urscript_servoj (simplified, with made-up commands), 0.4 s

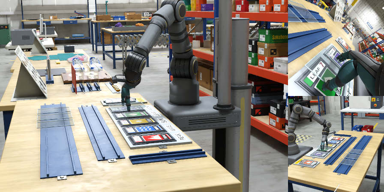R joints -51 16 -9 115 -26 77 145, 343 138 38, 2 -2 -100, 0 -100 2, 78, tips 13 -4 104, 18 86 105, 3 86 105. Torso joints 498. Base. Camera 642 1800 423, -21 -96 -20, -97 22 -2
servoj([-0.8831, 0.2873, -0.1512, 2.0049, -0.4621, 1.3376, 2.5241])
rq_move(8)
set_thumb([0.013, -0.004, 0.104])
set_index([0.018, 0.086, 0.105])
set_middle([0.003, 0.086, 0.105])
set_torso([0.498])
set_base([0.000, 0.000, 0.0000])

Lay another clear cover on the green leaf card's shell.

servoj([-0.9197, 0.3207, -0.1199, 1.9995, -0.4289, 1.3367, 2.5816])
rq_move(56)
set_thumb([0.012, 0.002, 0.105])
set_index([0.018, 0.080, 0.106])
set_middle([0.003, 0.084, 0.106])
set_base([0.000, 0.000, 0.0001])
